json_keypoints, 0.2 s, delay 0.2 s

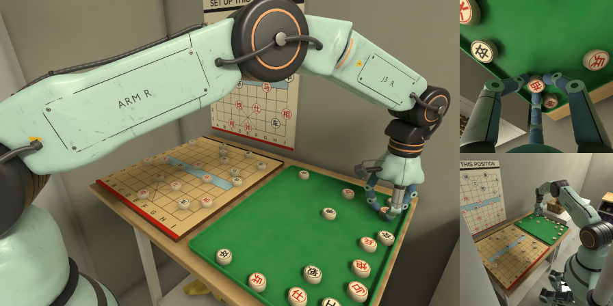R 497 -422 21, 0 1 -100, 98 18 0, 27, tips 0 -22 147, 18 10 148, -19 11 148. Base. Camera -104 -380 413, 76 49 -43, 52 -85 -4
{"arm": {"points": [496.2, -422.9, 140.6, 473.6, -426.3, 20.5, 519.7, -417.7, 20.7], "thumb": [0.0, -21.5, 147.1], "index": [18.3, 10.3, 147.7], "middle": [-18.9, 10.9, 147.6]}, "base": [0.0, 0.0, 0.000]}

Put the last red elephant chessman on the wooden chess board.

{"arm": {"points": [496.0, -422.9, 145.6, 481.1, -424.9, 25.5, 511.8, -419.2, 25.7], "thumb": [0.0, -18.0, 144.6], "index": [11.4, 6.4, 143.8], "middle": [-11.9, 7.0, 143.7]}}
